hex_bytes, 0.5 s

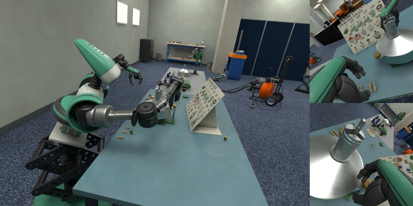R 147 460 1138, 0 100 1, 8 -1 100, 33, tips 15 21 125, 23 71 125, 7 68 124, -10 41 66, -21 39 60. L -115 396 1374, 14 98 -10, -99 14 -3, 36, tips 15 -21 124, 23 -72 125, 6 -72 125, -10 -40 66, -21 -39 60. Base. Camera 598, 3 37 93, 100 -8 0

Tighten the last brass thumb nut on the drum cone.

6D38FD8508008008009958008008008008008007F7807802800800800800800800800800800800800800A03800800800800800800800800800800800800800800800800800800
